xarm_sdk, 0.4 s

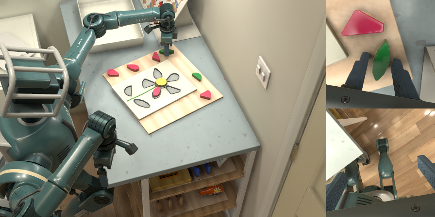R 312 -164 1113, 0 0 -100, 0 -100 0, 110. L 406 611 887, 0 -1 -100, -9 100 -1, 36. Base. Camera 564 -924 2321, -7 64 -77, 99 11 0
right.set_servo_cartesian([311.5, -164.0, 1113.1, -179.9, 0.0, 0.0])
right.set_gripper_position(850)
left.set_servo_cartesian([406.4, 611.4, 887.2, -179.7, 0.0, -174.7])
left.set_gripper_position(278)
base.move(0.0, 0.0, 0.0)

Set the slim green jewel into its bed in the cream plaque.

right.set_servo_cartesian([311.4, -164.0, 1113.2, -179.9, 0.0, 0.0])
left.set_servo_cartesian([406.4, 611.5, 887.5, -179.9, 0.0, -174.7])
left.set_gripper_position(3)
base.move(0.0, 0.1, 0.0)
